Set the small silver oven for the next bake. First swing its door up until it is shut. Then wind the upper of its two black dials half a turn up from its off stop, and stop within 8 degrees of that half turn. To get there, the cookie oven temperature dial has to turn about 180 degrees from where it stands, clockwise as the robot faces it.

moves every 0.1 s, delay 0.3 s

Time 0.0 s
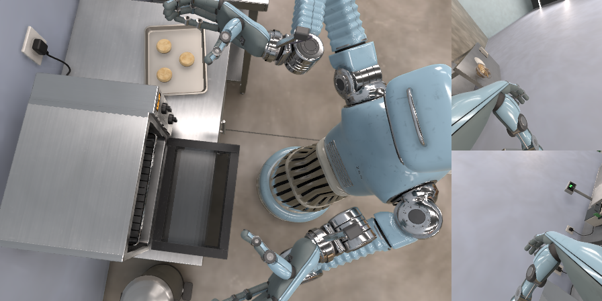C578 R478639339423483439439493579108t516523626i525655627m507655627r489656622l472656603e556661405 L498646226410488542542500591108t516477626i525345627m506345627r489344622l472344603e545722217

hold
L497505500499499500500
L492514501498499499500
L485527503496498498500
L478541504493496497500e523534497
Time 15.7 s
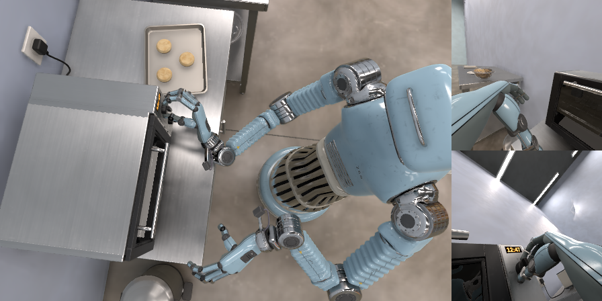C578 R450729331401500513509431572029t516565629i526611628m506611628r489603623l473605606e550765344 L482732228440570538561509579108t516477626i525345628m506345627r489344622l472344603e580746199

Rt501490499i500510500m500510500r500515500l500517500
R500500500t500496499r500507499
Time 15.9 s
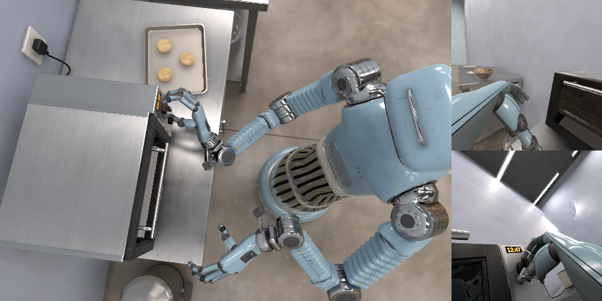C578 R450729331401500512509431572036t516562629i525614628m507615628r489608623l473610606e549765344 L481732228440570538561509579108t516477626i525345628m506345627r489344622l472344603e580746199

Rt500502499i500499500
Ri500499500r500501500
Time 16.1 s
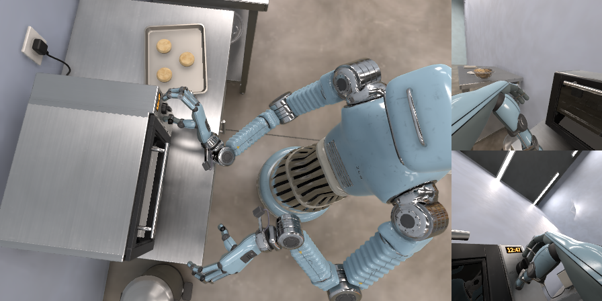C578 R450729331401500512509431572060t516550629i525628627m507626627r489623623l473625607e549765344 L481732228440570538561509579108t516477626i525345628m506345627r489344622l472344603e580746199

hold
R502500500
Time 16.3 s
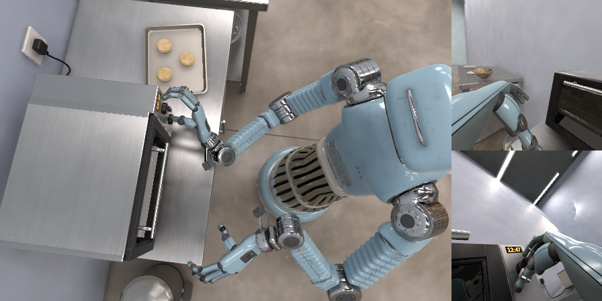C578 R450729331401500512509431572061t517550628i525627628m507627628r489627622l473630607e549765344 L481732228440570538561509579108t516477626i525345628m506345627r489344622l472344603e580746199

R506500500
R512500499
R520500497
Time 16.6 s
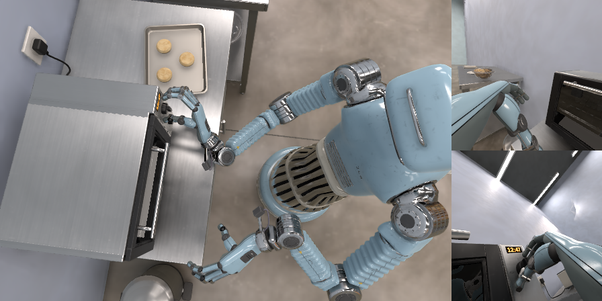C578 R450729331401500513509431572060t517551628i525627627m507627628r489627622l473630607e549765344 L481732228440570538561509579108t516477626i525345628m506345627r489344622l472344603e580746199

R527499497
R531499497
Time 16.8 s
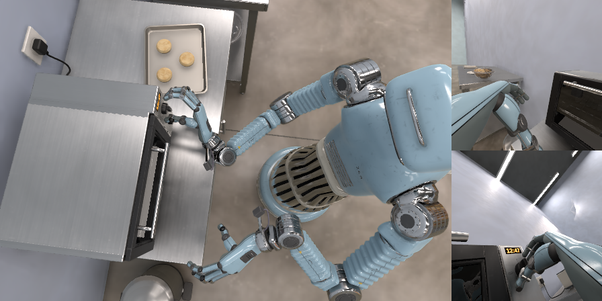C578 R452729331401500512509431572060t517551628i525627627m507627628r489627623l473630607e550765344 L481732228440570539561509579108t516477626i525345628m506345627r489344622l472344603e580746199

R533500496
R530500497
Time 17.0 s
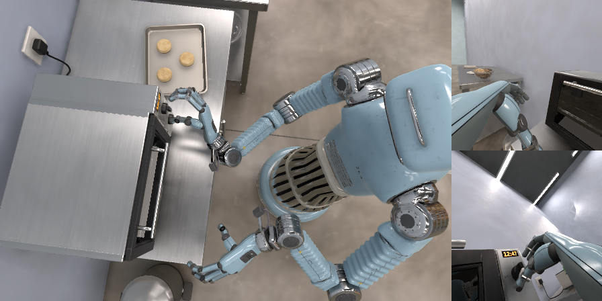C578 R457729330401500512509431572060t517551628i525627628m507627628r489627623l473630607e553766345 L481732228440570539561509579108t516477626i525345628m506345627r489344622l472344603e580746199

R523500498
R513500499e505501504
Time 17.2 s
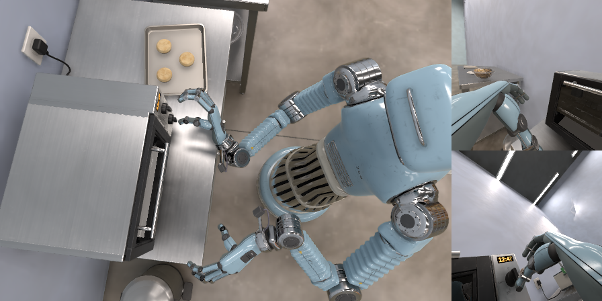C578 R464729330401500512509431572060t517551628i525627628m507627628r489627623l473630607e558768346 L481732228440570539561509579108t516477626i525345628m506345627r489344622l472344603e580746199

hold
hold
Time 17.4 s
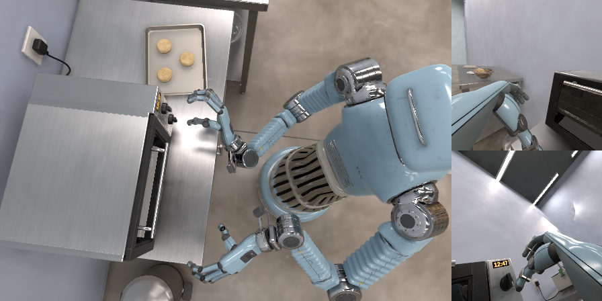C578 R471729329401500512509431572060t517551628i525627628m507627628r489627623l473630607e564770347 L481732228440570539561509579108t516477626i525345628m506345627r489344622l472344603e580746199

hold
hold
